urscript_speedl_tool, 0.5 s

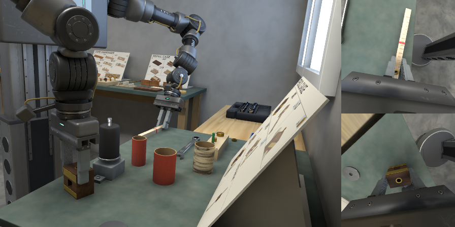R -183 257 513, 0 100 0, -73 0 68, 55. L -17 288 1012, -24 87 -44, -88 0 48, 15. Camera 306, 1 23 97, 100 -6 0

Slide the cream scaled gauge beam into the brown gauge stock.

speedl(in_tool([0.014, 0.046, -0.074, 0.01, 0.00, 0.71]), a=5) # right
rq_move(150) # right
speedl(in_tool([0.094, -0.097, -0.009, -0.22, 0.03, 0.34]), a=5) # left
rq_move(255) # left
